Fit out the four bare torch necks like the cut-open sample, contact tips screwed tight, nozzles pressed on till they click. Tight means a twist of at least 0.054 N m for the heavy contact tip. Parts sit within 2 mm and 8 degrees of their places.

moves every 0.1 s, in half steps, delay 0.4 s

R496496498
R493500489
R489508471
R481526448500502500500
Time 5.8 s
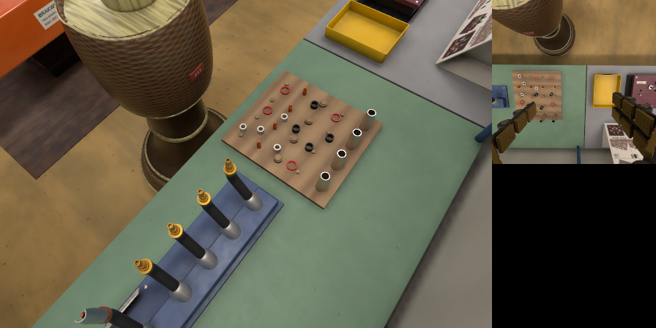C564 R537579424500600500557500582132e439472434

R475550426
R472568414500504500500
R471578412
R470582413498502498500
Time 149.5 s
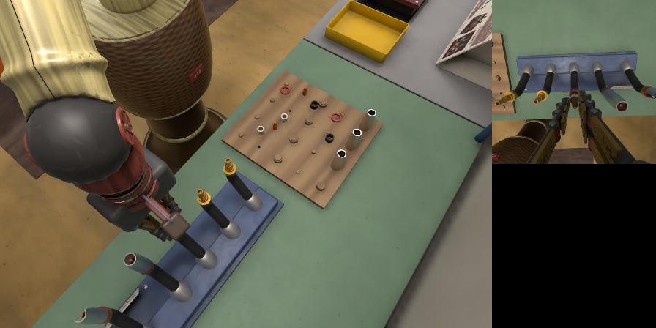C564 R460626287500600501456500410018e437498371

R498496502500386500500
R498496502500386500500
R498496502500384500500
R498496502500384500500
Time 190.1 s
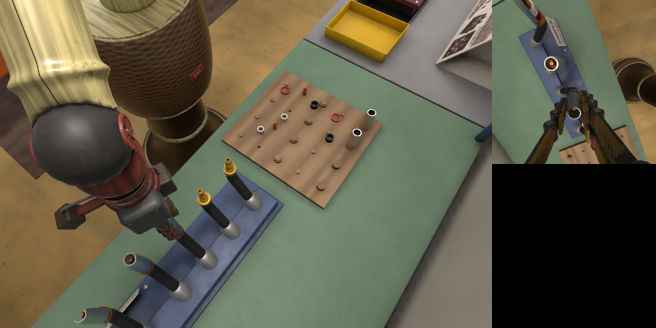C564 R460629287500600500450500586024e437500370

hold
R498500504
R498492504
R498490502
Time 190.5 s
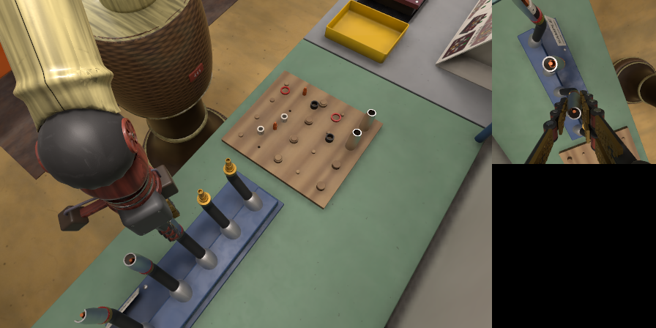C564 R460631287500600500450500586024e437500369

hold
hold
R500492504
R500496504500500500514
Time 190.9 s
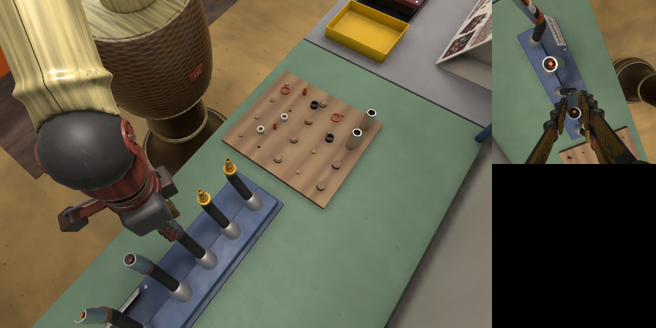C564 R460631287500600500450500586024e437500369

R500496502500500500511
hold
hold
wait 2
R498498504
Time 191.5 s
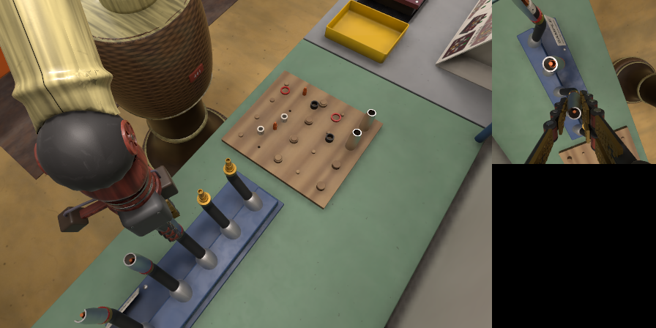C564 R460631287500600500450500586024e437500369

hold
hold
hold
hold
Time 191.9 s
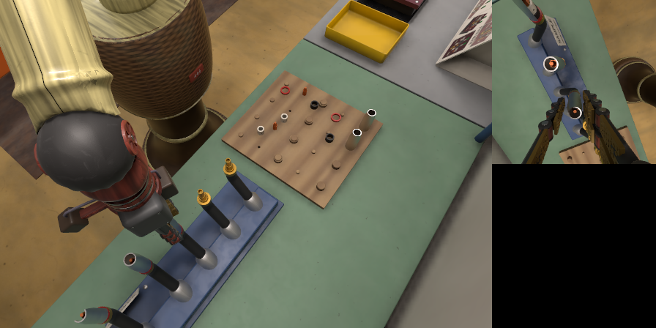C564 R460631286500600500450500586035e437500369

R500474504
R503448506
R514424517
R532420535
R562450558
R586490580500498502500
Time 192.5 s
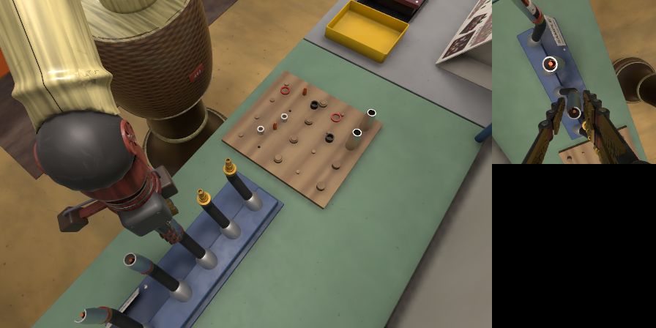C564 R460629287500600500450500586035e437500370

R597520591
R597524591500498500500
R593528592502498498500
R591530590502498498500
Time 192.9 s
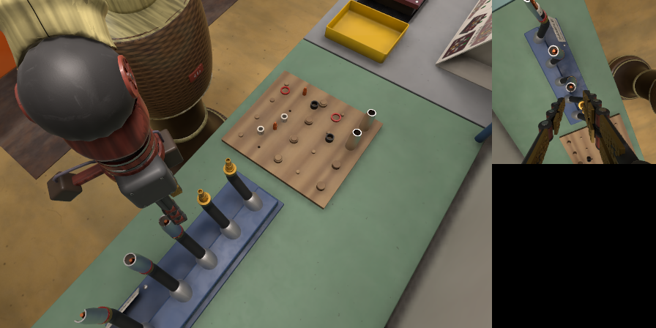C564 R467615293500600499450501587035e438492379

R591534590
R593538590502498498500
R593540590502496498500
R591540588
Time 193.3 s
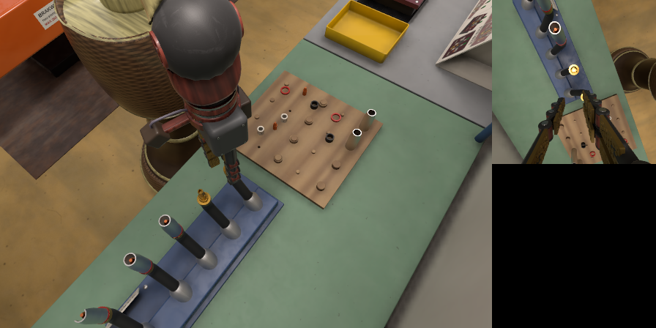C564 R487621312499600499449500586035e446491387

R589544588500498498500
R589548586500498498500
R589550586
R588552584502498498500
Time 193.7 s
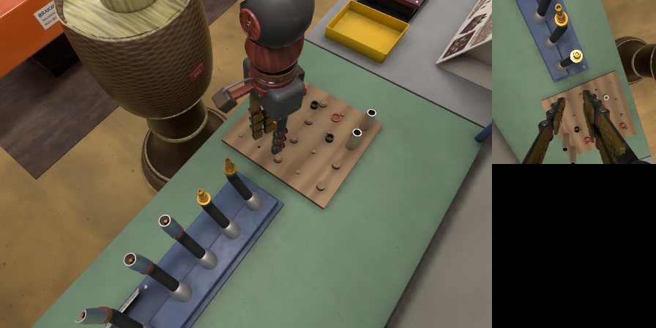C564 R507629330499600500447500585035e456492392

R586558582
R584564578502498498500
R575570571
R564572560
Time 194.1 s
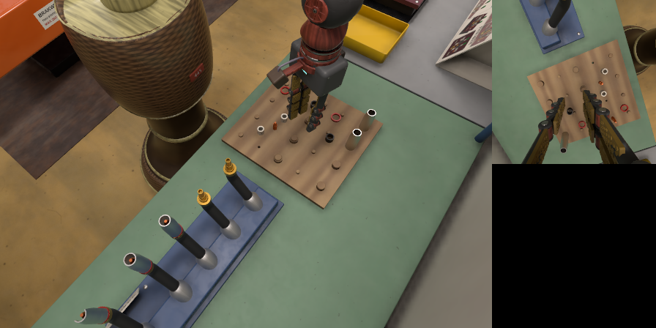C564 R529641351499600499446500584035e471499398

R542564540
R522548520
R505526506
hold
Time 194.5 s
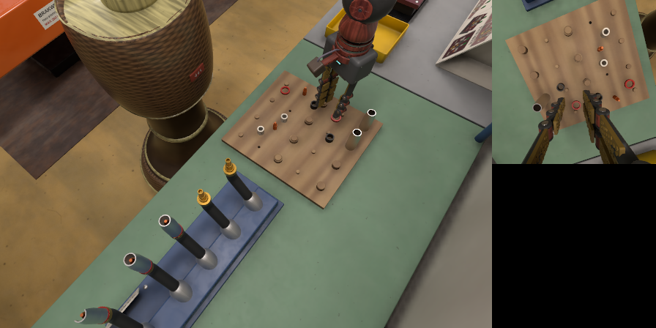C564 R544653365499600500445499584035e483506400

R496498500
hold
hold
hold
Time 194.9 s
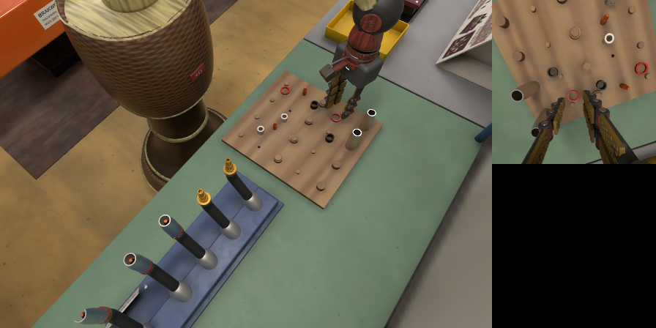C564 R551664371499600500445499583035e490514401

hold
R498496496
hold
hold
R496498500
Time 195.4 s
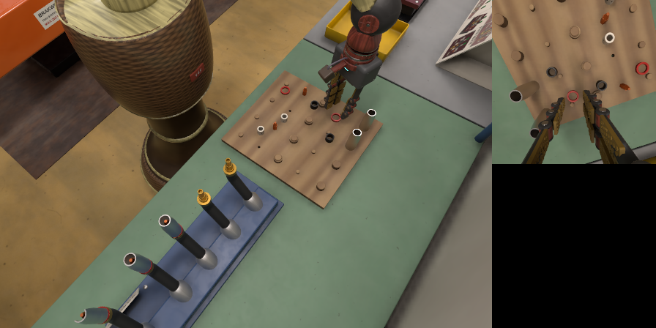C564 R551664371500600500445500583035e490514401

hold
R496506500
R498522498
R498534498
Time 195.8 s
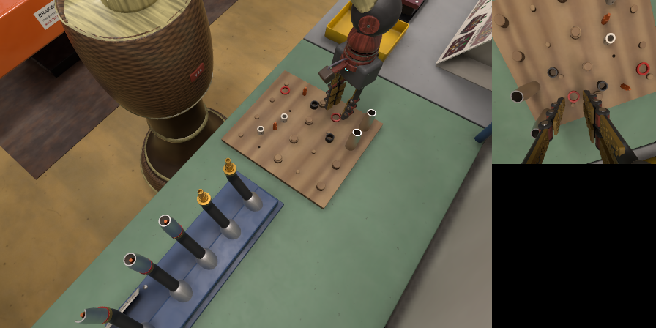C564 R551664371500600500445500583035e490514401

R500530498
R498518500
hold
hold
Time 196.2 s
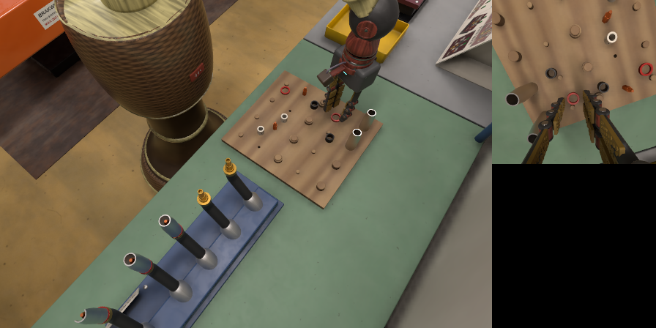C564 R551668371499600500445499583035e491516400

hold
R498498500500498500486
hold
hold
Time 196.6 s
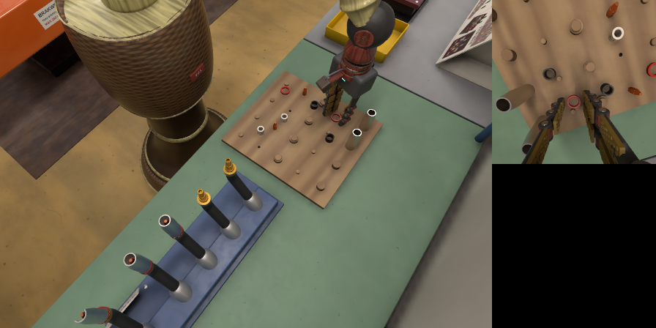C564 R551671371500600500445500583035e493519399

hold
hold
hold
hold
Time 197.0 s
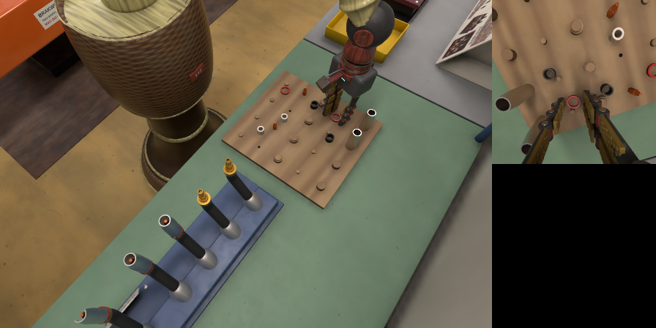C564 R551671371500600500444500583035e493519399

hold
R498498498500500500494
hold
hold
